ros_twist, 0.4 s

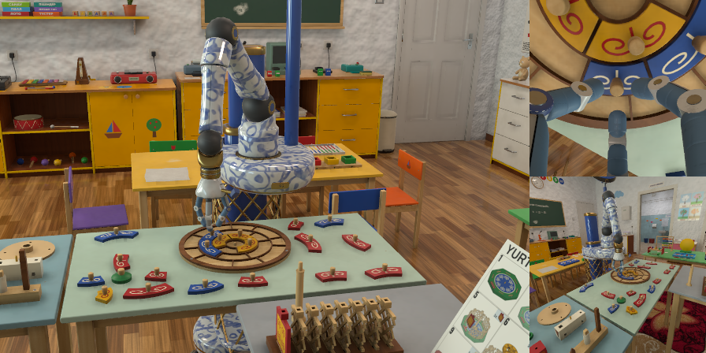R 336 -207 801, 2 -1 -100, 24 -97 1, 29, tips 0 -23 146, 19 11 147, -20 11 146. Base. Camera 1965 -417 1480, -93 21 -31, 22 98 1

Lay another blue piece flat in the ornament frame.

twist: {linear: {x: -0.036, y: -0.127, z: 0.029}, angular: {x: 0.02, y: 0.05, z: -0.28}}
gripper: {position: 0.031}
thumb: {thumb_x: 0.000, thumb_y: -0.001, thumb_z: 0.003}
index: {index_x: 0.000, index_y: 0.000, index_z: 0.000}
middle: {middle_x: 0.000, middle_y: 0.000, middle_z: 0.000}
cmd_vel: {linear: {x: 0.000, y: 0.000}, angular: {z: 0.000}}
